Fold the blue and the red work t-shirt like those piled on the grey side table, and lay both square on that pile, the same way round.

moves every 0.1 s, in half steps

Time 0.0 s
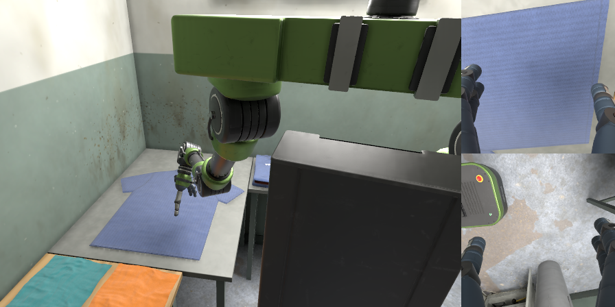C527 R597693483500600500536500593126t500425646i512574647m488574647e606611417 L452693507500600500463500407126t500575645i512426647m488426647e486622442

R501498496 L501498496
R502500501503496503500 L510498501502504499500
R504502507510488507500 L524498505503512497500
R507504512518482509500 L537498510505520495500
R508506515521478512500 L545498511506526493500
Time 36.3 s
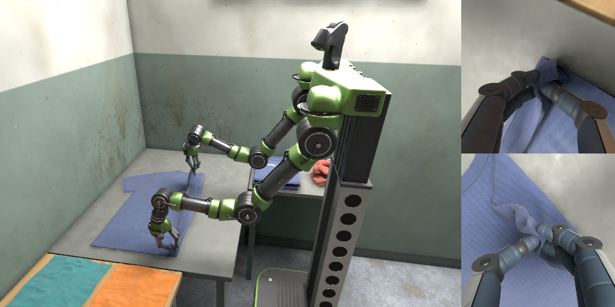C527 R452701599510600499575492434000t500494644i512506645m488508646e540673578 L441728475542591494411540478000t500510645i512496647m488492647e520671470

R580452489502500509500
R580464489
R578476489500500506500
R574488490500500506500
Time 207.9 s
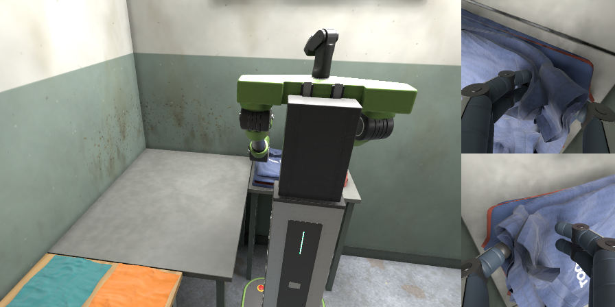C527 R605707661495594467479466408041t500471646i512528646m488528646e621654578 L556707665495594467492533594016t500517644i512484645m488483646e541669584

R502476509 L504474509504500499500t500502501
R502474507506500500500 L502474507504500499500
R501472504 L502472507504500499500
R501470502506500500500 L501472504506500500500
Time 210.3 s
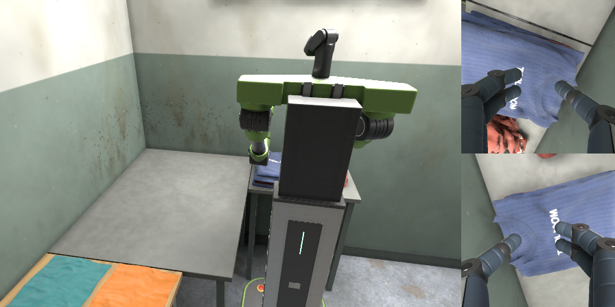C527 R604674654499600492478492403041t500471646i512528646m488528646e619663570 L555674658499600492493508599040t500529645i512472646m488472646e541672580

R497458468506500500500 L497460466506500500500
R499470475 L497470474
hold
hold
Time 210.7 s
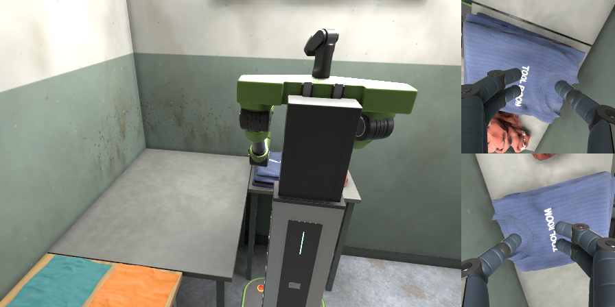C527 R604670650499600495478494403041t500471646i512528646m488528646e618664569 L554670655500600495493505600040t500529645i512472646m488472646e541673579

hold
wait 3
R501498496
L503496497
R503498497
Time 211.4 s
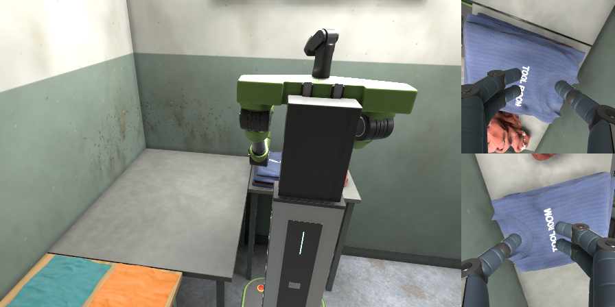C527 R604670650499600494478494403041t500471646i512528646m488528646e618664569 L554670655499600494493505600040t500529645i512472646m488472646e541673579

hold
hold
hold
hold
R501494498 L501496498
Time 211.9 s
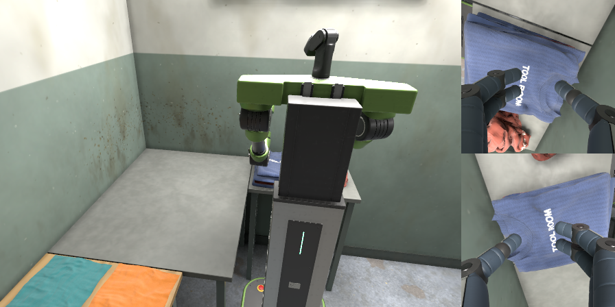C527 R604670650499600494478494403041t500471646i512528646m488528646e618664569 L555670655499600494493505600040t500529645i512472646m488472646e541673579

R501484498e499482502 L501484498e499484502
R501466498e499466502 L501466498e500466500
R501446496e499448502 L501446496e501448502
R501432496e498438506 L501432496e502438507
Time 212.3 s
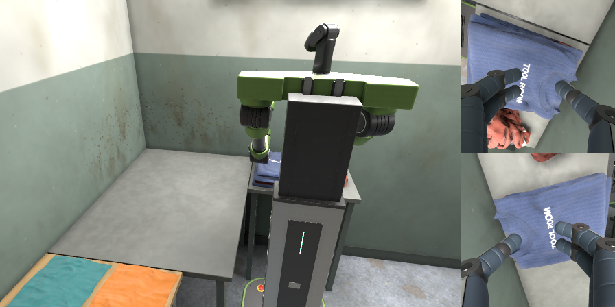C527 R604664650499600494478494403041t500471646i512528646m488528646e618660569 L555664655499600494493505600040t500529645i512472646m488472646e541669580

R501428496e498436506 L501430496e502436507
R501434496e499438504 L501434496e501438504
R501438498e499438502 L501438498e501440502
R501442498e499440502 L501442498e499440502
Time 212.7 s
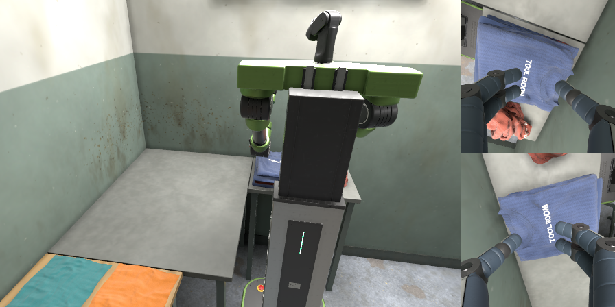C527 R604654650499600494478494403041t500471646i512528646m488528646e618651569 L555654655499600495493505600040t500529645i512472646m488472646e541659580

R501440498e499440502 L501440498e499440502
R501442496e500442500 L501444496e500442500
R501452496e501446496 L501452496e499446496
R501468496e501460496 L501468496e500460494
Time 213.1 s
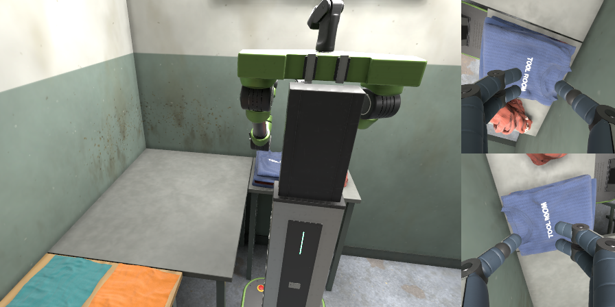C527 R604646650499600494478494403041t500471646i512528646m488528646e618642569 L555646655499600495493505600040t500529645i512472646m488472646e541650580

hold
hold
hold
hold
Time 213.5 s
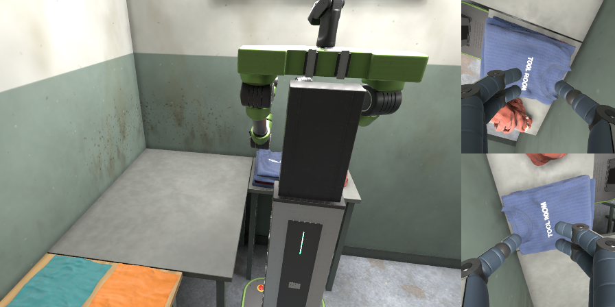C527 R604645650499600494478494403041t500471646i512528646m488528646e618639569 L555645655499600494493506600040t500529645i512472646m488472646e541648579

hold
hold
R511498491502502499500t500497500i500503500m500502500
R521500483502504499500t500489500i500511500m500511500
R534502476502508499500t500481500i500519500m500519500
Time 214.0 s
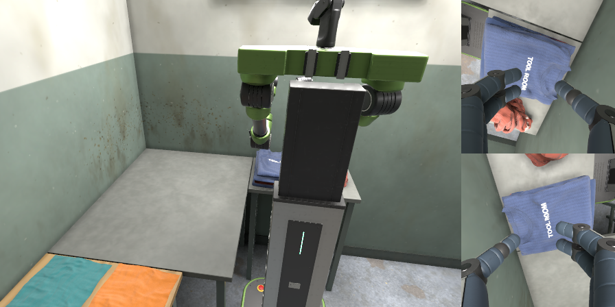C527 R605645649499600495477495403047t500468646i512531647m488531646e619640568 L555645655499600494493505600040t500529645i512472646m488472646e541648579

R542502470502508499500t500478500i500522500m500522500
R549504466502510499500
R555506461502512499500
R559506459502514499500
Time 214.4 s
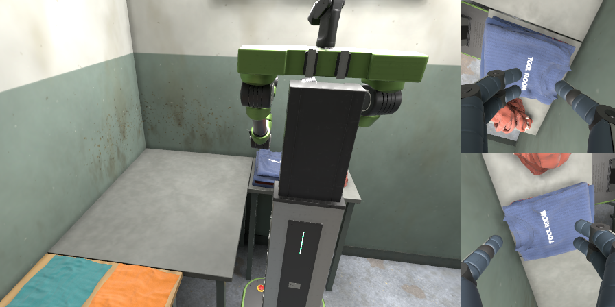C527 R612645645500600497472497404088t500447646i512552647m488552647e622644564 L555645655499600494493506600040t500529645i512472646m488472646e541648579

R564508456502516499500
R570510451502518499500
R575512448502520499500
R577516447502520499500
